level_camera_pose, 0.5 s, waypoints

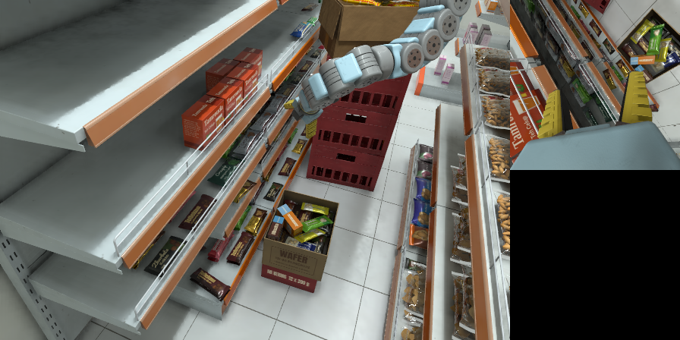R 174 647 1055, -9 79 60, 60 53 -61, 92. Base. Camera 1411, 3 63 77, 100 -4 0
R543662514491579560560553439092 B500500500

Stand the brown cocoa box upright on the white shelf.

R546666527489569571591536479092
